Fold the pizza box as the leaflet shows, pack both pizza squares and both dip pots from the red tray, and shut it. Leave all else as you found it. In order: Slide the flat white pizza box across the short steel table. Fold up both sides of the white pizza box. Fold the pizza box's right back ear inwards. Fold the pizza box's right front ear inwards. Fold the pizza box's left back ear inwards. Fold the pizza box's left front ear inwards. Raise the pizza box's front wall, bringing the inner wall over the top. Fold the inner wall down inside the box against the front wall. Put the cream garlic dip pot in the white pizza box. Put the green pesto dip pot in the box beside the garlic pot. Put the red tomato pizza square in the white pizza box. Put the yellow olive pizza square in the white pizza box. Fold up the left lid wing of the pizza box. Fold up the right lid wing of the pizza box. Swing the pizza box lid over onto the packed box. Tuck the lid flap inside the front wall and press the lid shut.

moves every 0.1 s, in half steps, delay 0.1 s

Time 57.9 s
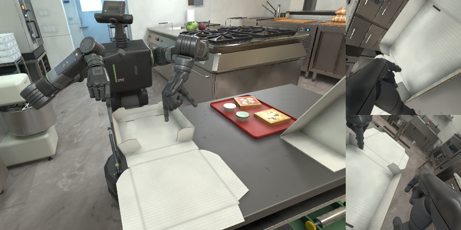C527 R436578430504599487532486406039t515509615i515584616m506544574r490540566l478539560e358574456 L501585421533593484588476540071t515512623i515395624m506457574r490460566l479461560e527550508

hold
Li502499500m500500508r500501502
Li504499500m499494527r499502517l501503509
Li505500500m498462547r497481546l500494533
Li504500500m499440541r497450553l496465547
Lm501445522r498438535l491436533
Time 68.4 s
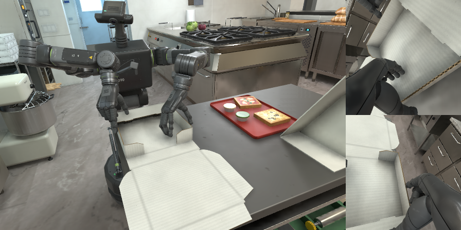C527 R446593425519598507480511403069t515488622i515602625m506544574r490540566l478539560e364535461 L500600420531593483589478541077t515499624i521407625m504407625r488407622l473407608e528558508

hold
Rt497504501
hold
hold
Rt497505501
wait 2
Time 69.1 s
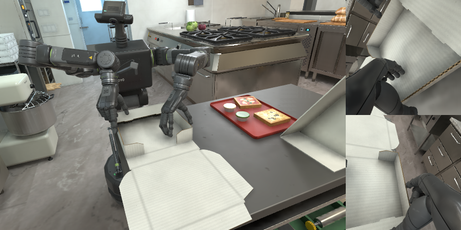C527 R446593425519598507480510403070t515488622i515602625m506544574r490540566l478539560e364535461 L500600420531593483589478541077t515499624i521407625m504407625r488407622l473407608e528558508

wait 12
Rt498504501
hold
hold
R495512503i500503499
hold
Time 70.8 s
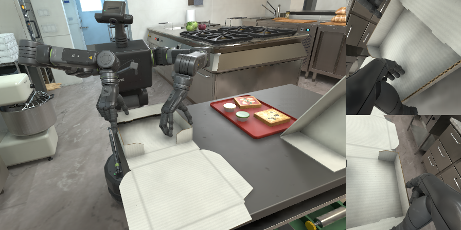C527 R446593425519598506480510403070t515488622i515602625m506544574r490540566l478539560e364535461 L500600420531593483589478541077t515499624i521407625m504407625r488407622l473407608e529558508

hold
hold
Li502490499
R496512502t497504500
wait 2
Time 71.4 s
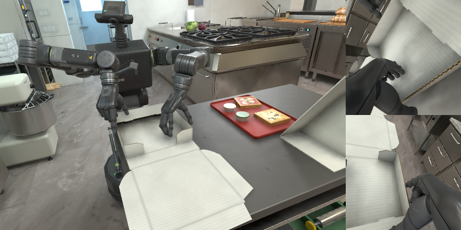C527 R446593425519598506480510403070t516488622i515604624m506544574r490540566l478539560e364535461 L500600420531593483589478541077t515499624i521407626m504407625r488407622l473407608e529558508

Rt497505501
hold
hold
Rt496506501
Li502490497
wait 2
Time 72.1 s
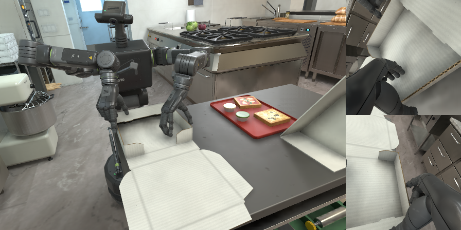C527 R446593425519598506480510403070t515488622i515604624m506544574r490540566l478539560e364535461 L500600420531593483589478541077t515499624i521407625m504407625r488407622l473407608e529558508

hold
L499470503t500494500i501503500m500505500r500505500l500505501
L501434506502498499500i500507500
L499406514499490503500t500494500i499509501m500505500r500505500l500505501e500452509
Re501496502 L494412526498480508500t500499500i499503500m500501500r500505500e514454522
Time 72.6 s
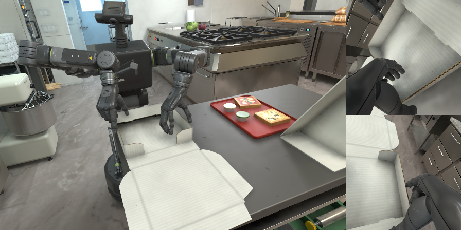C527 R446594425519598507480511403070t515488622i515604624m506544574r490540566l478539560e364535461 L500595420532593484589477540070t515495624i522409625m504411625r488410621l473413610e528555508

L486438533495470512500t500492500i500504500m500502500l499498499
L479464534494464514500t500497500i500503500m500502500r500502500l499495499
L476486536493462517500t500494500i500504500r500501500l499497498
L476492536494462519500t500501500i500501500m500502500
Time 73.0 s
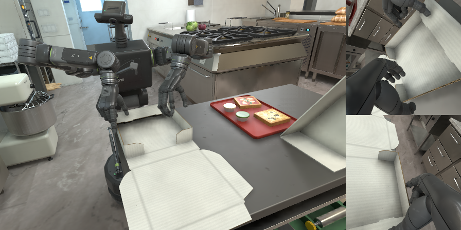C527 R446594425519598506480510403069t516489622i515604624m506544574r490540566l478539560e364534461 L497583425528595486582484555060t515489624i521415625m504413625r488415621l473416611e532549513

L474496536494462519500t500502500l500501500
L473496535494462519500l499498499
L473496535493462517500e527490533
L474494536493462517500l499495498e524488532
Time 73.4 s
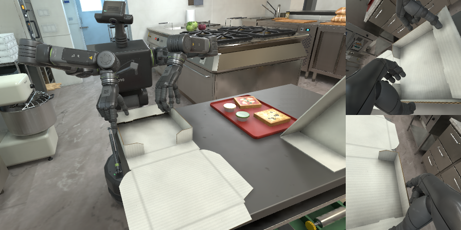C527 R446594425519598506480510402069t515489622i515604624m506544574r490540566l478539560e364534461 L492582432520597488567496574059t515490624i521416625m504415625r488415621l474418611e539548520

L474494536494462519500e520488528
L474494536494462519500e517486527
Rt495504501 L473496535494462519500
L471496536493462517500
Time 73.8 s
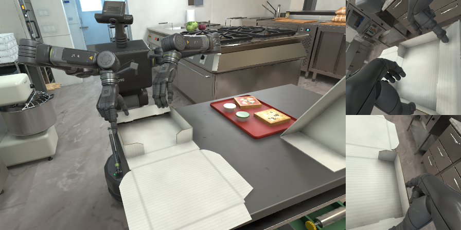C527 R446594425519598506480510402069t515489622i515604624m506544574r490540566l478539560e364534461 L487581438511599487546506588060t515491624i521416625m504415625r488415621l474417611e543545525

L471496536493462517500
L472498537492462515500
Rt496504500 L469502539490462515500
L466508538487462514500
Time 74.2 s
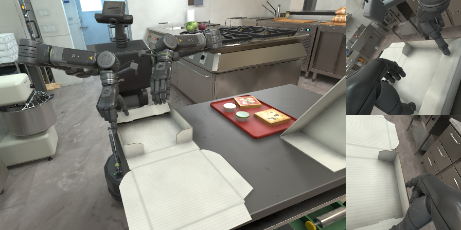C527 R446594425519598506480510403070t515489623i515604624m506544574r490540566l478539560e364534461 L482581445504599484522514596060t515491624i521416625m504415625r488415621l474417611e545543529

L463516538482464509500
Rt495504500 L461524537480466506500
Rt496504501 L458536536479468502500e475500466
L460546535478470501500e467508454
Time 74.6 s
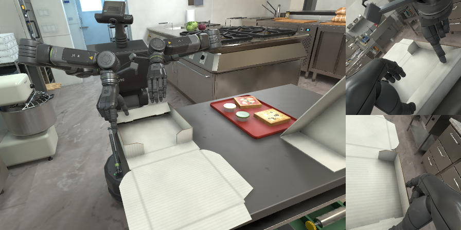C527 R446594425519598506480510402069t515490623i515604624m506544574r490540566l478539560e364534461 L475584452503596473495528596060t515491624i521416625m504415625r488415621l474417611e542543525

Rt496504501 L468548526482480500500e468516458
L482544517489488501500t500496500i500503500m500503500r500503500l499495498e480518470
Rt495504500 L493530504498494501500t500494500i500506500m500505500r500505500l499497498e488516482
L499518498504498500500r500505500l499498499e495510491
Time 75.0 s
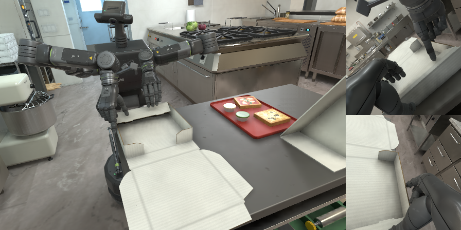C527 R446594425519598506480510403070t515489623i515604624m506544574r490540566l478539560e364534461 L470592456506593463484537591059t515490624i521416625m504416625r488416621l474416611e538545520

L501506493509500500500t500495500i500505500m500505500r500505500l499498499e498504496
L502502492510500502500t500496500i500505500m500505500r500505500l499497498
Rt496504501 L502502490511500503500t500496500m500505500r500505500
R495506503 L502504490513500502500t500496500i500504500m500505500r500505500l499492498
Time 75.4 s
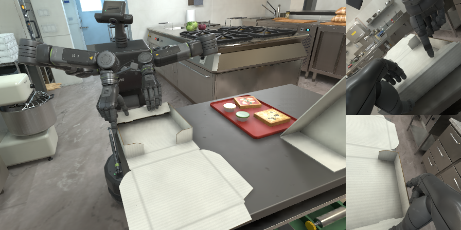C527 R446594425519598506480510403069t515490623i515604624m506544574r490540566l478539560e364534461 L470594455506594467483533593045t515484624i521423625m504422625r488422622l473418611e538546519

R492486506 L501506493517500502500i500504500m500505500r500505500
R486464512 L498510496520500503500t500496500i500504500m500505500r500505500
R480456526497504499500t497501500 L498514501522500504500i500499500m500499500r500505500
R480466538498510501500t502496500 L497522504525502505500t500496500m500498500r500505500
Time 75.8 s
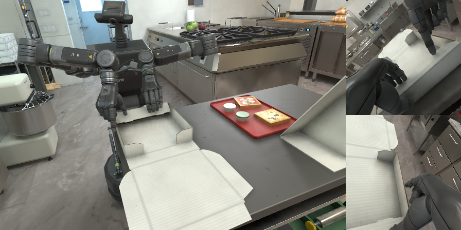C527 R445591426519598505480509402066t512493623i515604624m506544574r490540566l478539560e363533462 L470595453504597477482524596036t515480624i521428625m504428625r488429622l472410609e537546518

R486482533t503495499 L497524504528502506500t500497500r500505500e494500494
R494492514500504500500 L497526504528500506500t500497500i500499500r500505500e490502490
R497498504t502499500e499496503 L496522505525500505500t500497500i500499500r500499500
L496520505520500503500t499497500r500499500
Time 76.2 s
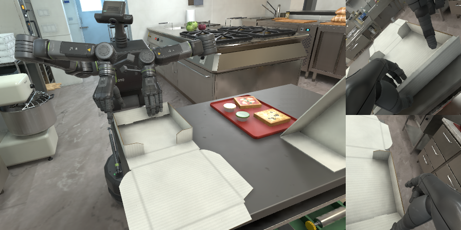C527 R442587431519598504476509403071t514488623i515604624m506544574r490540566l478539560e360530464 L470600454501600495482505598036t516476624i521425625m504426625r488434622l472410609e536546517

L498512501517500502500t500494499i500503500m500502500r500496500
L499512498517500502500i500505500r500498500
L500510496517500502500i500506500m500502500r500500499
L501508497515500503500t501494499m500502500r500501500
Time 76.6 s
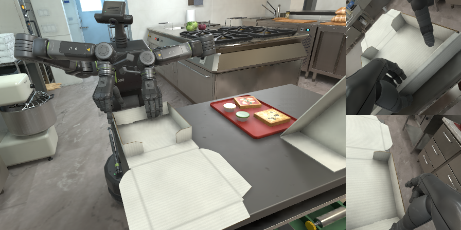C527 R442587431519598504476509403070t515488623i515604624m506544574r490540566l478539560e360530464 L469601454499600505482495598032t515474624i521425625m504427625r488431622l472410609e535546516

L500504500511500503500t501492498i500505499
Lt501491498m500502500
L500502504497500499500t501489497i500506499r500501500
L500502504492500498500t501488497i500507499m500503499r500502500
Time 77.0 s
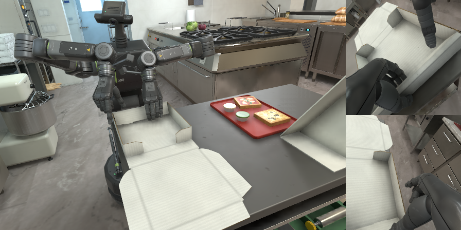C527 R442587431519598504476509403070t515488623i515604624m506544574r490540566l478539560e360530464 L469602454497599512482488598032t516474624i521426625m504428625r488432622l472410609e534547515

L498500505490500498500t501487497i500508499
L498500505490500498500
L500498504490500498500t501487497i500509499m500503499
L500498504489500497500t501487496i500510498m500504499
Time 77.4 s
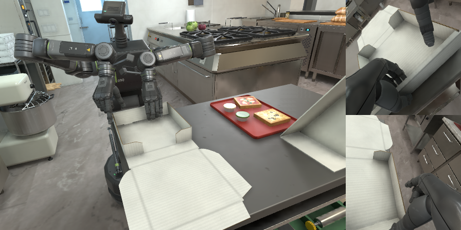C527 R442587431519598504476509403070t515488623i515604624m506544574r490540566l478539560e360530464 L469602454498600507482493598028t516471624i521426625m504429625r488433622l472410609e535547515

L500498504489500497500t500487496i500511498m500505499r500501500
L498498505489500497500t500488496i500511498m500505499r500503499l500501500
L500496504490500498500t500489497i499511498
L500496504490500498500t501488496i499511497m500504499
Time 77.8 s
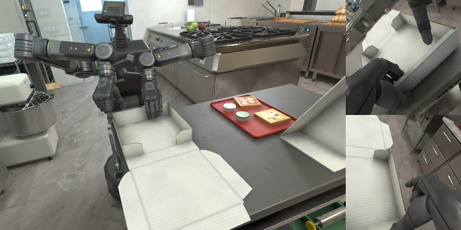C527 R442587431519598504476509403070t515488623i515604624m506544574r490540566l478539560e360530464 L469602455500600500482500598018t516465622i521430625m504433624r488434621l472410609e535547516

L500496504490500498500t501486496i499512497r500501500l500502500
L498498505487502498500t501485495i500513497m500505499r500501500
L498498505487500498500t501484495
L498498508486500499500t501483494i500514496m501506498r500502500l500502500
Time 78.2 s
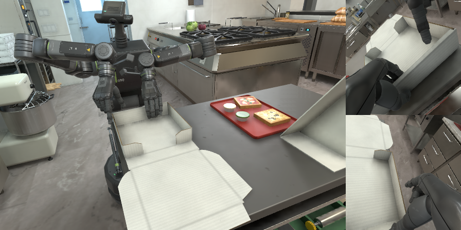C527 R442587431519598504476509403070t515488623i515604624m506544574r490540566l478539560e360530464 L469602455501600493482507598017t516464622i520431625m504434624r488436621l472413609e536547516

L499498507487500498500t501482494i500516496m501507498
L498498508487502498500t501481493i500517495r500503499e502496504
Lt501480492m500508497r500503499l500502500
Lt501479491i499518494m500508497r500503499
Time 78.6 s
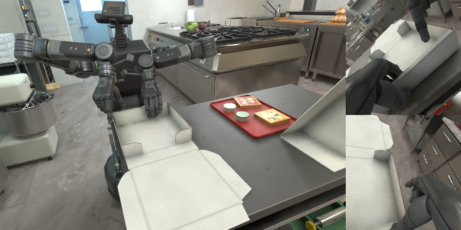C527 R442587431519598504476509403070t515488623i515604624m506544574r490540566l478539560e360530464 L469602456503599485482515597015t516463623i521432625m505434625r488437621l472415609e536548517

Lt502478491i499519494m500509497l500502500
L500498500
Lt502477490i499519494r500503499l500502500
L500498500504500500500t502476489i499519493m500508497
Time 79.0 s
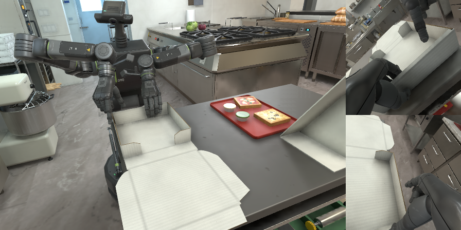C527 R442587431519598504476509403070t515488623i515604624m506544574r490540566l478539560e360530464 L469602456503599483483517597011t516461622i521434625m504436624r488439621l472417609e536547517

L502498499515500503500t503475489i499520493m500509497l500502500
L501498497525498505500
L502500495532500505500
L500500496533500507500t503475488i499519493m500508497r501502500l500502500
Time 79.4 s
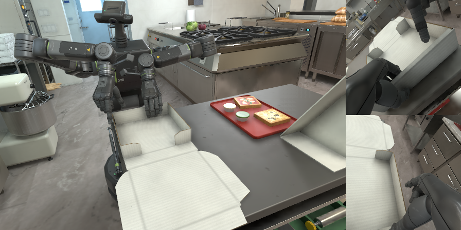C527 R442587431519598504476509403070t515488623i515604624m506544574r490540566l478539560e360530464 L469602455502600492482508598007t515460622i521437625m504439624r487440620l472419609e536547517

L501500497531500506500
L500498500522500504500
L499498503507502501500t504475488i498518493m501507498r500501500l500502500
L499498503497500499500
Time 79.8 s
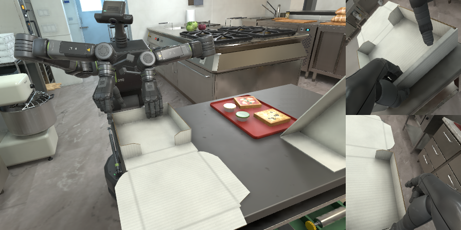C527 R442587431519598504476509403070t515488623i515604624m506544574r490540566l478539560e360530464 L469602455498599511482489598004t515459622i522439624m504441623r488442620l472421609e534547515

L500498504490500498500
L500498504490500498500t504474487i500518493m500507497r500501500l500502500
L500498504490500498500
L499496503490500498500
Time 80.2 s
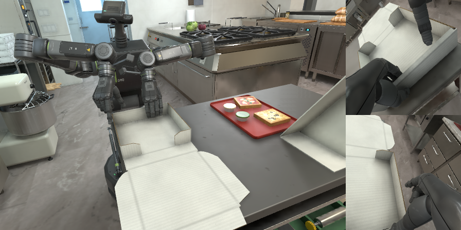C527 R442587431519598504476509403070t515488623i515604624m506544574r490540566l478539560e360530464 L469602455499600507482493598003t516458623i521439624m504441624r488443620l472424609e535547516

L499496503490500498500i498519493m500508497r500502500l500502500
L499496503489500497500e502492504
L500498504489500497500
L500498504489500497500i500519492r500503499l500502500
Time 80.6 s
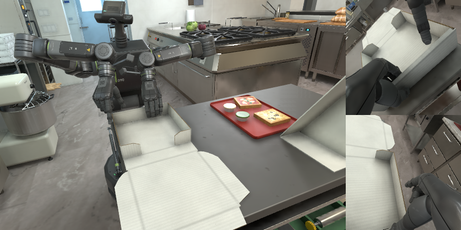C527 R442587431519598504476509403070t515488623i515604624m506544574r490540566l478539560e360530464 L469602455500600501482499598003t515458623i520439625m503441624r488443621l472425609e535547516

L500496504488500499500
L500496504488500499500
L500496504490500498500t504474487l500502500
L499498503490500498500
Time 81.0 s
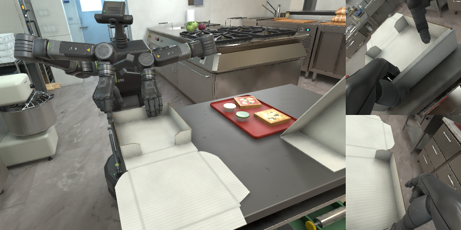C527 R442587431519598504476509403070t515488623i515604624m506544574r490540566l478539560e360530464 L469602455501600494482507598003t515458622i519439625m503441624r488443621l472427609e536546517

L499498503490500498500
L500498504488500499500r500504499l501502500
L498498505489500497500
L500496504490500498500
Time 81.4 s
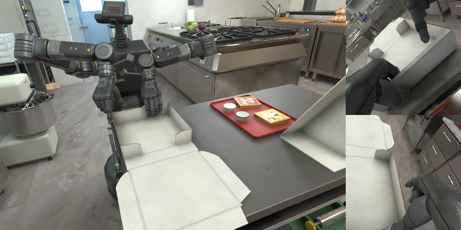C527 R442587431519598504476509403070t515488623i515604624m506544574r490540566l478539560e360530464 L469602455502599486482514597003t515458622i519439625m503441624r487443621l472429609e536547517

hold
Lt504475488i501520491r501505498l500502500
hold
hold
hold
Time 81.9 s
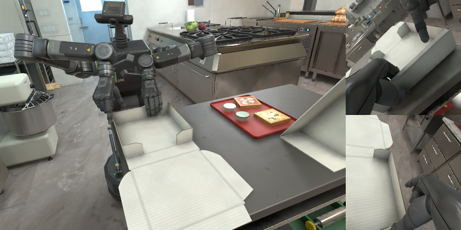C527 R442587431519598504476509403070t515488623i515604624m506544574r490540566l478539560e360530464 L469602456503599483483517597003t515458622i520439625m503441624r488444621l473432609e537547517

Lm501508496l500502500
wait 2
R498510496494500501500 Ll500502500
R495520491488500504500
R494524494482498505500
R497518499478500505500 Lt503476488l500502500
